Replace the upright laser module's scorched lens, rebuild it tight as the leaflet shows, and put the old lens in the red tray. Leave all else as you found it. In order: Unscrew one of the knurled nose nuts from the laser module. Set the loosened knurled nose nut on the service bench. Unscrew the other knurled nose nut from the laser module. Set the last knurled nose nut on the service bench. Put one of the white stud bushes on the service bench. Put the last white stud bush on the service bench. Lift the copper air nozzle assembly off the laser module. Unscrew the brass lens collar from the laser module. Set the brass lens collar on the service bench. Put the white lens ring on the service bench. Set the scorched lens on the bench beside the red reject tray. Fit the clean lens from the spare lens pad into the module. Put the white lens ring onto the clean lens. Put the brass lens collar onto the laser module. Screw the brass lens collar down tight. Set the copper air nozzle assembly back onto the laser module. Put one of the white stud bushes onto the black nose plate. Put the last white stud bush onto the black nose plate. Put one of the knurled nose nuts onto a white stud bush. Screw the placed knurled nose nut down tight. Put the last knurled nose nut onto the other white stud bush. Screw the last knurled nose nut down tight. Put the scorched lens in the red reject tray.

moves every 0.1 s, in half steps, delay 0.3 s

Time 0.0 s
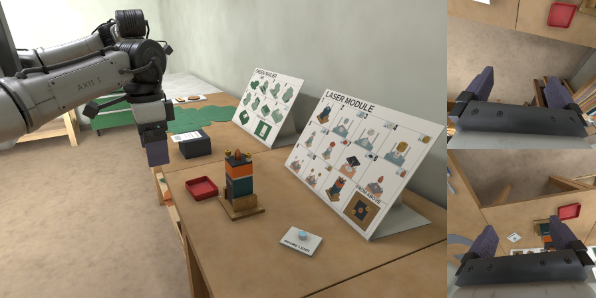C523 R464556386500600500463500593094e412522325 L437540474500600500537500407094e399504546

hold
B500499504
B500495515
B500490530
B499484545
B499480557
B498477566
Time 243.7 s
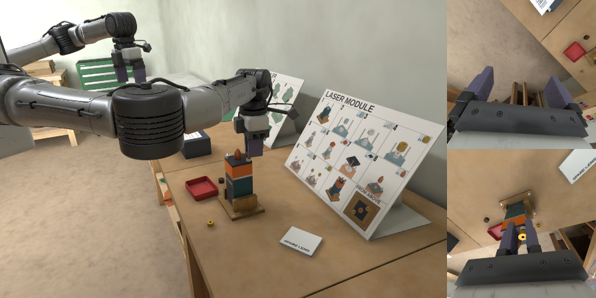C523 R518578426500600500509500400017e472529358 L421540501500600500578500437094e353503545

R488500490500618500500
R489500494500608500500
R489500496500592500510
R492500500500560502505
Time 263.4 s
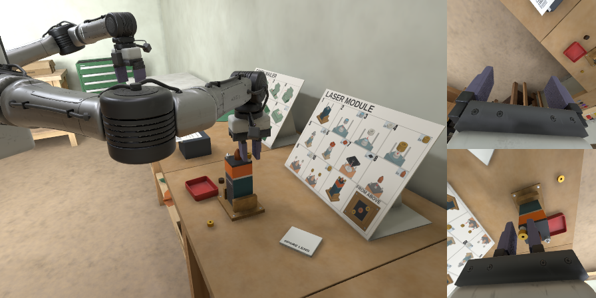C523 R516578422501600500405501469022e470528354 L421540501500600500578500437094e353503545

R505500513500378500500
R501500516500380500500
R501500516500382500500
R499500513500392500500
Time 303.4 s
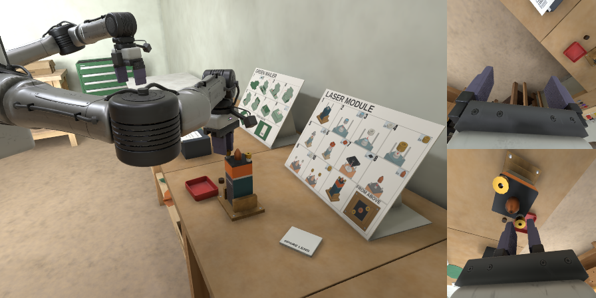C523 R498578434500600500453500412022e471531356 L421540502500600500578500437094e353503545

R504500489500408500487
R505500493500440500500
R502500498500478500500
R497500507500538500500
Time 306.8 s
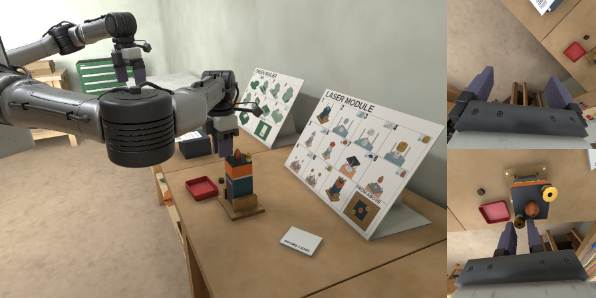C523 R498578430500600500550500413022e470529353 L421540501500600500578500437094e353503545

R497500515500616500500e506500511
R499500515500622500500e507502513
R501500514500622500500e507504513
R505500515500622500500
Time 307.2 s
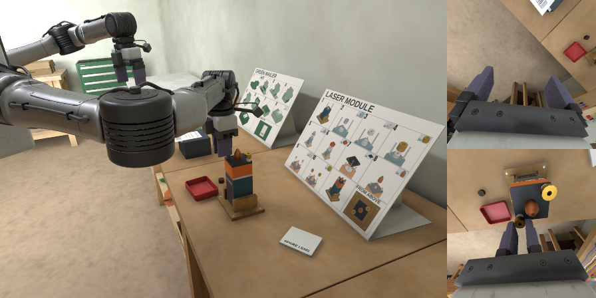C523 R497578431500600500531500405017e470529354 L421540502500600500578500437094e353503545

R509500512500622500500
R512500510500620500500
R512500508500610500500
R511500506500594500500
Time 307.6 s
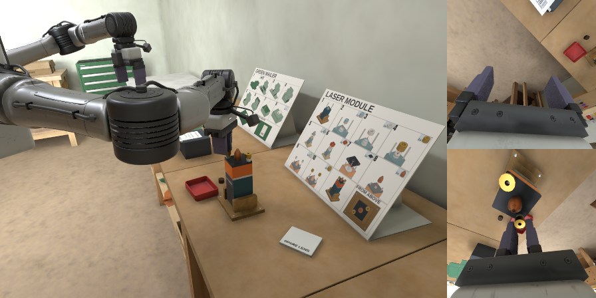C523 R498578434500600500446500416017e472530356 L421540502500600500578500437094e353503545

R507500503500560500500
R504500501500530498500
hold
hold
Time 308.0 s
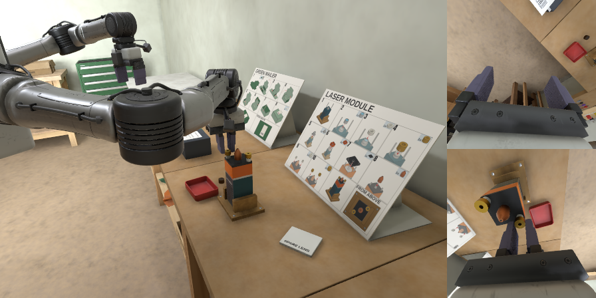C523 R500578435500600500402499478017e473531359 L421540501500600500578500437094e353503545

hold
R500500500502500500510
R500500500502500500506
R500500500500500500500
hold
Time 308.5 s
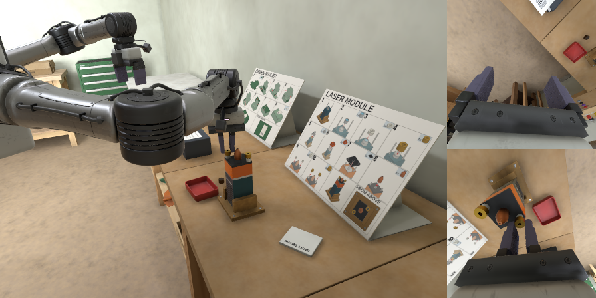C523 R500578436500600499400500491016e473531359 L421540501500600500578500437094e353503545

hold
hold
hold
hold
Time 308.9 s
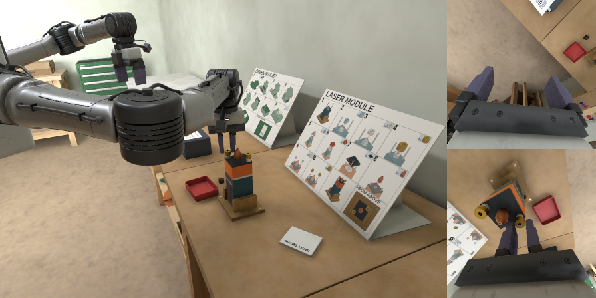C523 R500578436500600500400500491022e473531359 L421540502500600500578500437094e353503545

R499484504500494500500
R498470511500484500510
R495478524500464500500
R491500535500444500500
R489520543500428500500e514512536
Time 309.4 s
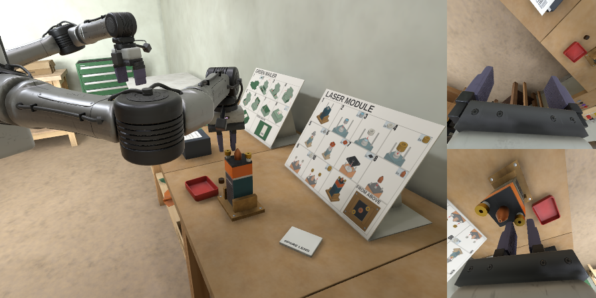C523 R500576436500600500401500488022e473531359 L421540501500600500578500437094e353503545

R488534548500420500500e515512542
R489542552500418500500
R486550550500418500500
R486558548500422500500
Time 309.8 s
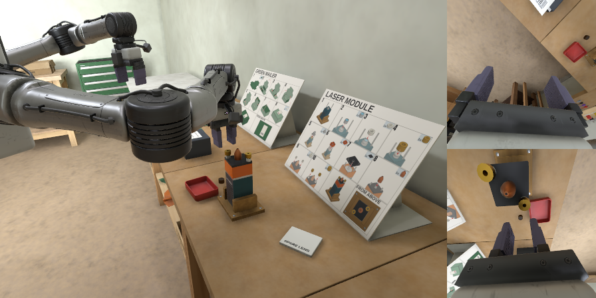C523 R498577444500600500415500448032e475533364 L421540502500600500578500437094e353503545

R487564546500424500500
R489572543500428500500
R490578541500432500500
R491584533500444500500
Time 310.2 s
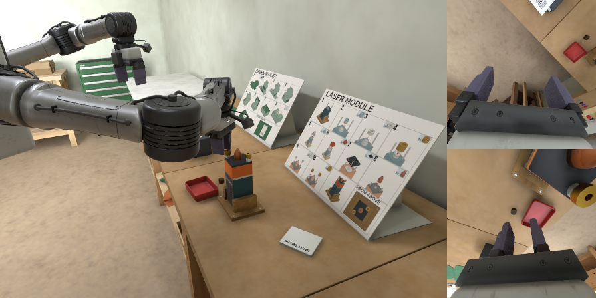C523 R496588454500600500458500409032e477538373 L421540502500600500578500437094e353503545

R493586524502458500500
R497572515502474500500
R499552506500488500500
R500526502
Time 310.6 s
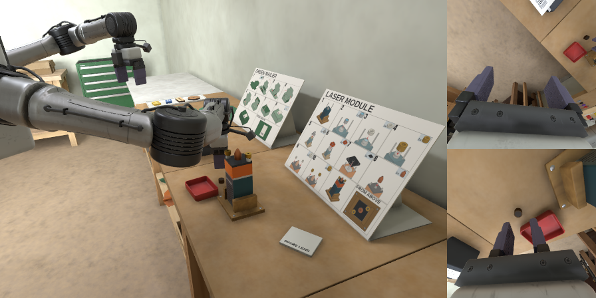C523 R494605462500600499502499400032e478545382 L421540502500600500578500437094e353503545

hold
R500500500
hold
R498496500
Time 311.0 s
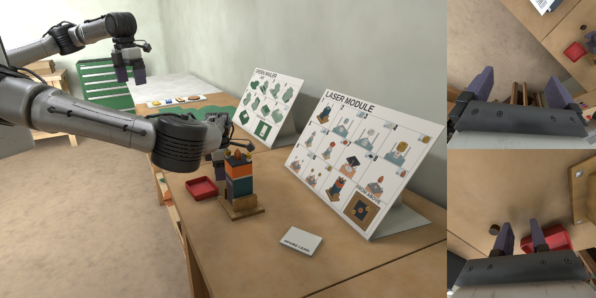C523 R494614464500600500511500401032e478550385 L421540502500600500578500437094e353503545

R498476509
R496456521
R491450551
R483460573e508494564
R483486571
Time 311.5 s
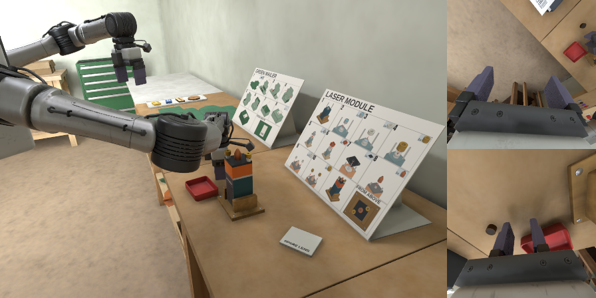C523 R493612464500600500510500401032e478549386 L421540501500600500578500437094e353503545

R488508550
R492514522
R497506507
hold
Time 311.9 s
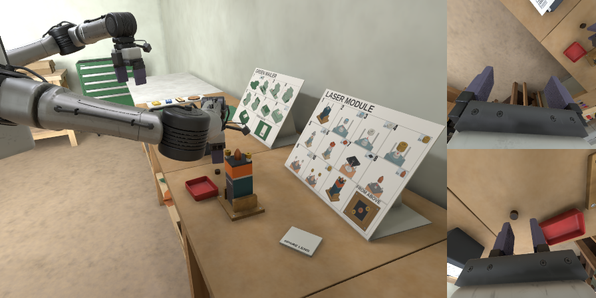C523 R491605477500600500510500401032e479548396 L421540502500600500578500437094e353503545

hold
R500516500
R500534498
R500546498
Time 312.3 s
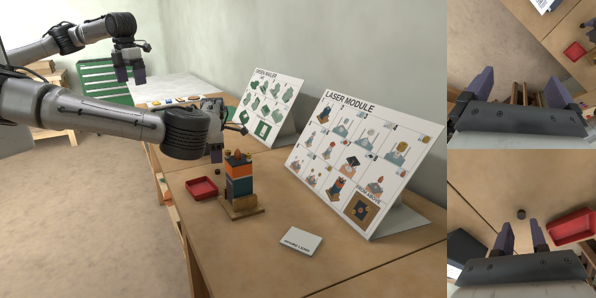C523 R490606480500600500510500401032e479550399 L421540501500600500578500437094e353503545

R500548500
R500538500
R500526500502500500482
hold
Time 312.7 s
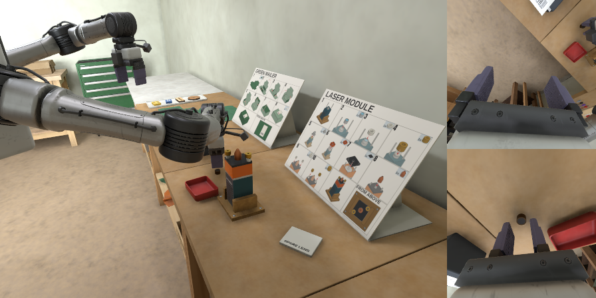C523 R490612480500600500510500401032e478552400 L421540501500600500578500437094e353503545

hold
hold
R500500502
hold
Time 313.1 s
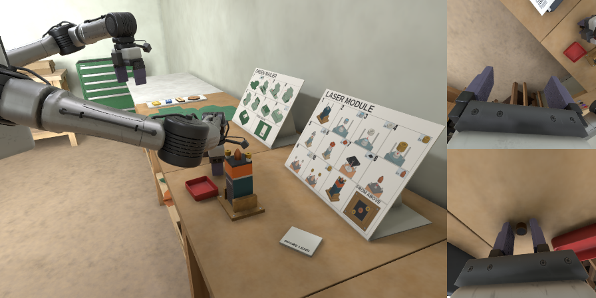C523 R490618479500600500510500401032e477555400 L421540502500600500578500437094e353503545

hold
hold
R500500500500500500493
hold
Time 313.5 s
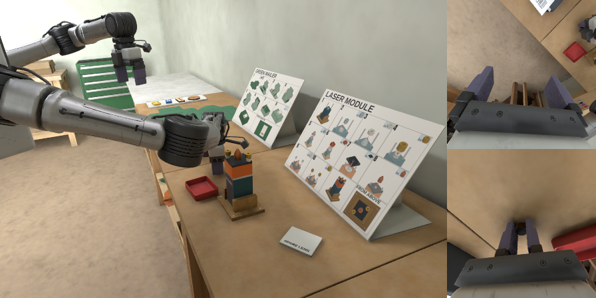C523 R490618480500600501510501401019e477555400 L421540502500600500578500437094e353503545

R500500500500500500504
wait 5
R496478491500496500500
R491454475500494500500
R480444443500486500500
R464450410498478500500
R456466389498472500500
R454486389498472500500
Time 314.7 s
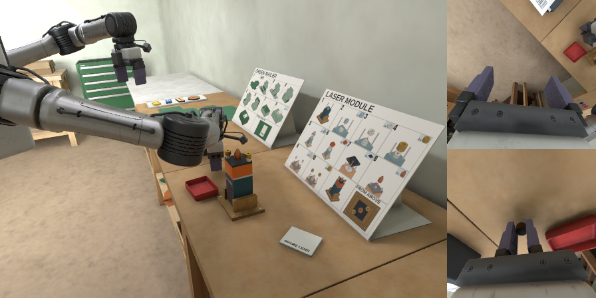C523 R489612476500600501514501401019e478553397 L421540502500600500578500437094e353503545

R466508417500478502500
R479522449500486502500
R489518478
R496508493
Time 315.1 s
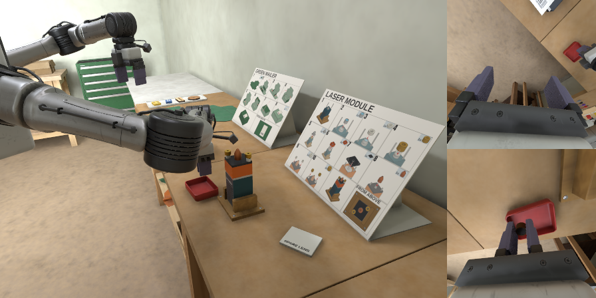C523 R480606454501600500532500405019e477545376 L421540501500600500578500437094e353503545

hold
hold
R500514500
R500530500
